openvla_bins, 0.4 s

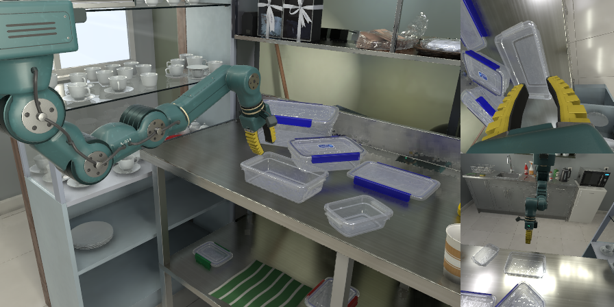R 102 -23 1215, 28 73 62, -64 63 -45, 39. Base. Camera 612, 0 -92 -38

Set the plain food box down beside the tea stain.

128 150 137 128 128 128 105 128 128 128
